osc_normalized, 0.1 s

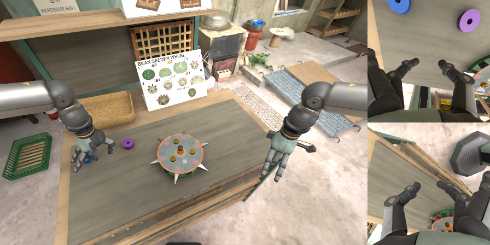R 477 -357 141, -1 0 -100, -90 43 1, 34, tips 0 -27 145, 23 102 129, 0 25 147, -23 101 131. L 483 334 141, 1 0 -100, 53 -85 0, 40, tips 0 30 145, 23 -102 129, 0 -28 147, -23 -101 131. Base. Head 0 48. Camera 134 1 729, 67 0 -74, 0 -100 0

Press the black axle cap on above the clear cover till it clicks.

[0.000, 0.000, 0.000, 0.000, 0.000, 0.000, 0.46, 0.000, 0.000, 0.000, 0.000, 0.000, 0.000, 0.000, 0.000, 0.000, 0.000, 0.000, 0.000, -0.011, 0.055, -0.006, 0.000, 0.000, 0.000, 0.37, 0.000, 0.000, 0.000, 0.000, 0.000, 0.000, 0.000, 0.000, 0.000, 0.000, 0.000, 0.000, 0.000, 0.000, 0.000, 0.000, 0.000]
